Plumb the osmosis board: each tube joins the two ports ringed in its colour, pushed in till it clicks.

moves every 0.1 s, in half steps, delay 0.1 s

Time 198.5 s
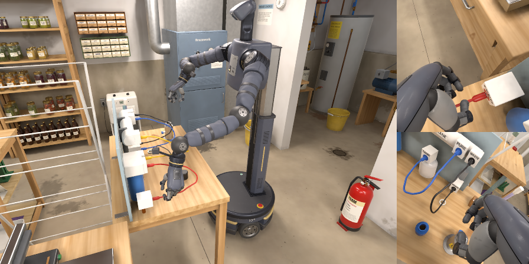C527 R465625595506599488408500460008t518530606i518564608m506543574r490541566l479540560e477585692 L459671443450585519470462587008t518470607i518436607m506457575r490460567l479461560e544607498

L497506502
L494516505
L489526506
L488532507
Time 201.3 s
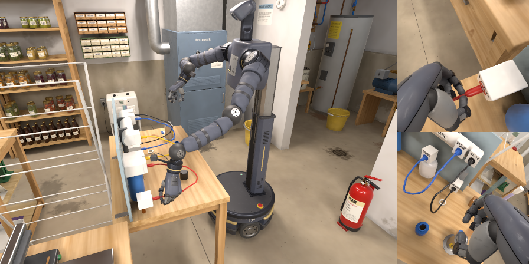C527 R465625595506599488408500460008t518530606i518564608m506543574r490541566l479540560e477585692 L456681446450585519469462587000t518462606i519446608m506456572r490460564l479461558e537608503

Lm500500497r500500497l501499497
Lt503478485m500500497r500500497
Lt502482488i504519487m500500497r500500497l501500498
Lt501486492i503515491m500500497r500500497l500500498
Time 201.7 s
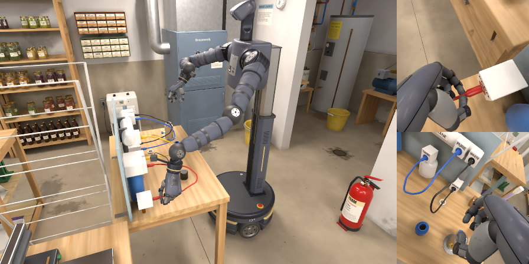C527 R465625595506599488408500460008t518530606i518564608m506543574r490541566l479540560e477585692 L456681446450585519469462587000t518462606i519447608m506456569r490460561l479461555e537608503

Lt501490494i502512493m500500497l500500498
Lm500500497r500499497l500500498
Lt501489494m500500497l500499498
hold
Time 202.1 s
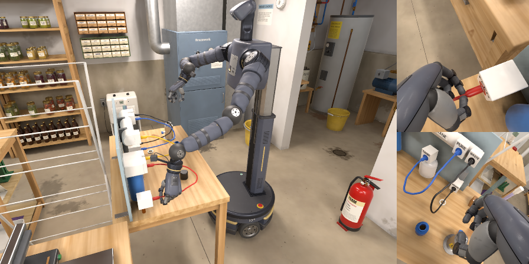C527 R465625595506599488408500460008t518530606i518564608m506543574r490541566l479540560e477585692 L456681446450585519469462587000t518463607i520447608m506456565r490459558l479460552e537608503

Lm500499498r499499499
L501500502l500499499
L505500503m500499499r500499499
L512500506r500499499l500499499
L521500507t501488493i502513492r500498499
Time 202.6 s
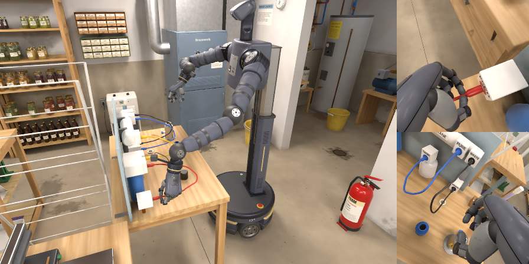C527 R465625595506599488408500460008t518530606i518564608m506543574r490541566l479540560e477585692 L456681446450585519470462588000t518463607i520447608m506455563r490458556l478459551e539609502

L529500511t501486491i502515490
R504498502 L536500510t501483489i503517488
L536500510t502481488i504518487
L519494505t502480487i504519486
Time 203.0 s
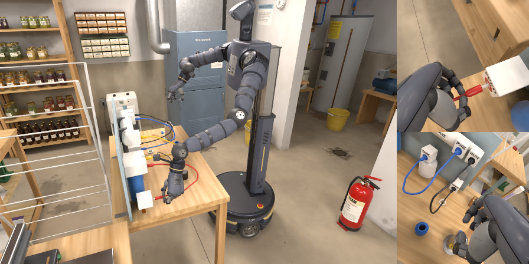C527 R464625595506599488408501460008t518530606i518564608m506543574r490541566l479540560e477585692 L461681448451585519469462587000t518462607i519447608m506455563r490457556l478458551e546611500

Li504520485
L496504501t503480486
hold
Lt502481488i504518487
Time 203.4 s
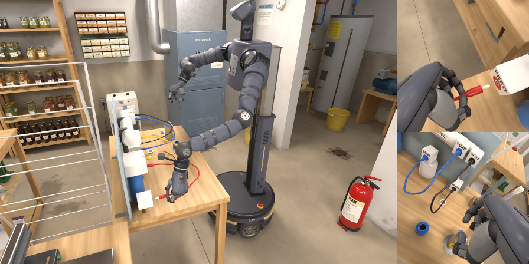C527 R465625595506599488408501460008t518530606i518564608m506543574r490541566l479540560e477585692 L462681448450585519469462587000t518462606i519447608m506455563r490457556l478458551e547612500

Lt501485491i503515490m500499499r500500499l500499499
Lt501489494i502511493
hold
Ll500500501
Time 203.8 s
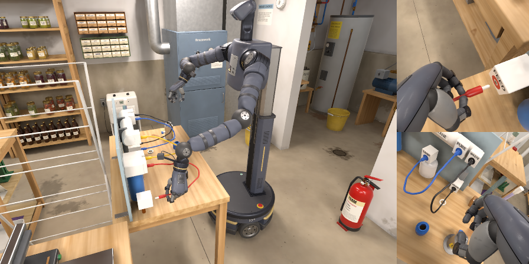C527 R465625595506599488408500460008t518530606i518564608m506543574r490541566l479540560e477585692 L462681448450585519470462587000t518463606i519447608m506454562r490457555l478457550e547612500

L499498498498500501500m500501501r500500501
L495498497
L489498493500500503500
L485498494
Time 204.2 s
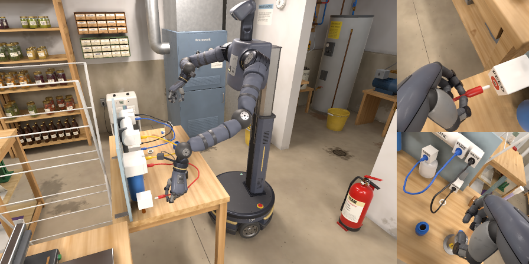C527 R465625595506599488408500460008t518530606i518564608m506543574r490541566l479540560e477585692 L461680448450584519470463588000t518463607i519447608m507455563r490457556l478458551e546611500

L486498495
L488498497
L490498497498500501500
L493500498
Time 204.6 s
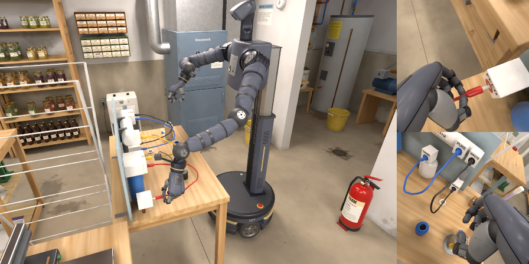C527 R465625595506599488408500460008t518530606i518564608m506543574r490541566l479540560e477585692 L459680447449584519470462588000t518463607i519447608m507455563r490457556l478458551e542610501

hold
Lt501487492i502513491l501501500
Lt501484491i503515490
Lt502482489i504517488
Lt502479486i504520485
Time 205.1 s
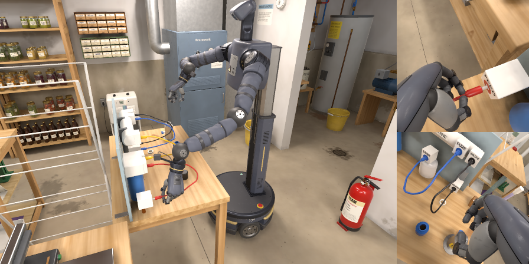C527 R465625595506599488408500460008t518530606i518564608m506543574r490541566l479540560e477585692 L458680446449584518470463588000t518463606i519447608m507455563r490457556l478458551e542610501

L492498499502500499500t503477484i505521483
L485498497502500496500
L476496496t503478485
L468494495i505521484
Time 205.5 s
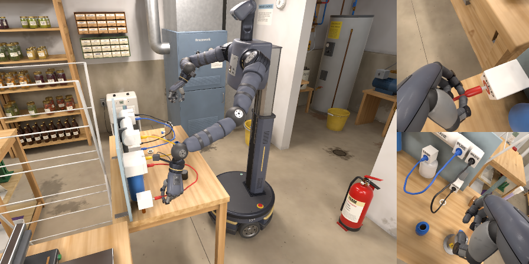C527 R465625595506599488408500460008t518530606i518564608m506543574r490541566l479540560e477585692 L457680446450585519470462587000t518462606i519447608m507455563r490457556l478458551e537608503

R497502500 L464494496
L458490495
L454488496
L458488495
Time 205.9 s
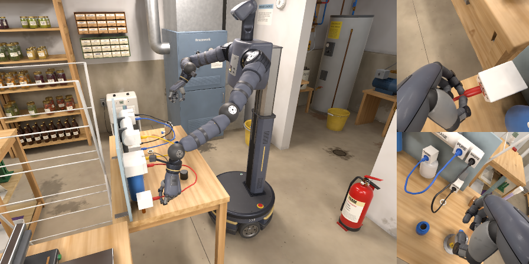C527 R466625596505599488408500460008t518530606i518564608m506543574r490541566l479540560e477585692 L455681445452585519468463587000t518462606i519447608m507455563r490457556l478458551e529604505

R492504499 L459484496
L463486498
L477488500
L491490502
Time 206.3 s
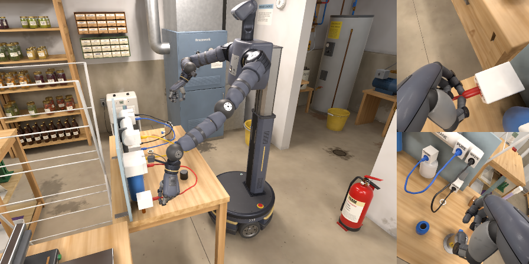C527 R466625596505599488408500460008t518530606i518564608m506543574r490541566l479540560e477585692 L454681445451585519468463587000t515462605i519447608m507455563r490457556l478458551e530605505

L500492503
R496502498 L507494505
L504494505
L504494502
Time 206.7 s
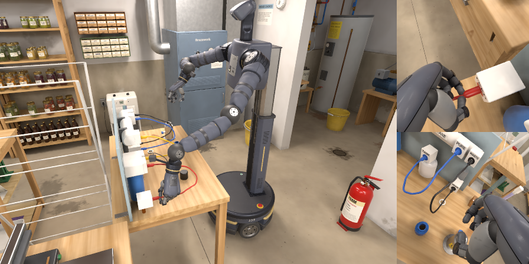C527 R464625595506599488408501460008t518530606i518564608m506543574r490541566l479540560e477585692 L455681445450585519470463588000t515462606i519447608m507455563r490457556l478458551e536608503

R503500500 L503496500
hold
hold
R494498499498506494500
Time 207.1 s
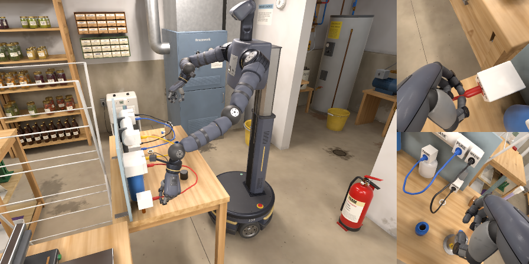C527 R465625595506599488408501460008t518530606i518564608m506543574r490541566l479540560e477585692 L455681445450585519470462587000t515462606i519447608m507455563r490457556l478458551e536608503

R485500497497514487500 Lt504485491i503514490m500500502r500501502l500501501
R471500495494526477500 Lt503499498i500499497m500501504r500501504l501502506
R461500495491536469500 L503498500t502509500i498488499m500501509r500502507l501502505
R454498493491544466500 Lt502512501i498486500m500501506
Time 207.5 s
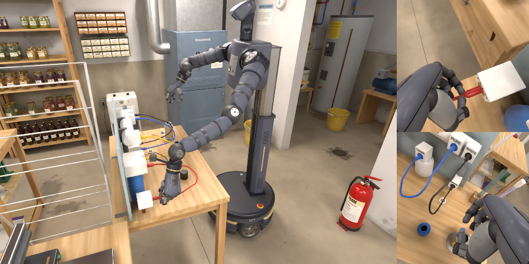C527 R460625594517597483404512474008t518530606i518564608m506543574r490541566l479540560e476586689 L455680445450585519470462587000t516463605i519445607m507456566r490458559l479460554e536608503

R450498491493548465500e494500469 L504494499t501512502i498487501l500500502
R446500489494552467500e493498465 L506488498t500505501i499495501m500500502r500500502l500500502
R442500487495554471500e493500462 L509482495t500501500i500499500m500500504r500500502
R442500484494554477500e495502461 L517472486t500498499i500502500r500500502l500500502
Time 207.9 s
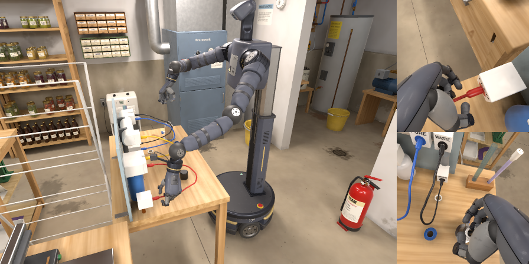C527 R450625591532589468407536508008t518530606i518564608m506543574r490541566l479540560e475586682 L457679445450585519469463588015t517474607i517432608m507457572r490459564l479461557e539608502

R442498482492556481500e495500458 L526464475
R446498479491558482500 L537462463t500499500r500501501
R447498478489558483500 L547460456500502497500
R450498475485556484500 L561454465502502493500e554478462
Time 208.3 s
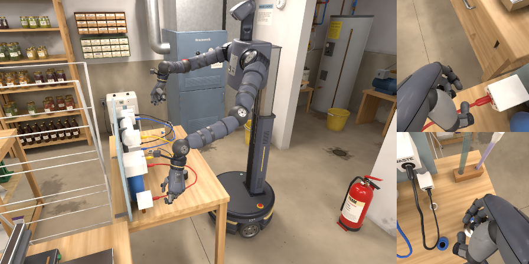C527 R437625586528582449425552542008t518530606i518564608m506543574r490541566l479540560e474587672 L463671439451585519469463588013t517473606i517433608m507457574r490460566l478461559e546606496

R452498474482554484500 L572446485504504489500
R456498473479554483500 L577440511506506485500
R459498471475552484500 L575436531508506481500
R460502468472550487500 L569436543510504480500
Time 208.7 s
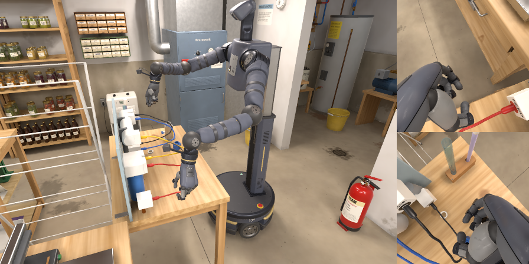C527 R426624580513570430454567558008t518530606i518564608m506543574r490541566l479540560e475589664 L479659437459588523469463588013t517473607i517433608m507457574r490460566l478461559e563601488

R462504464469548489500 L560442544511504481500
R469506461471540492500 L546456535509502485500
R476510460478530494500 L530472525505500491500
R485508468486518498500e504502482 L514486512503500495500
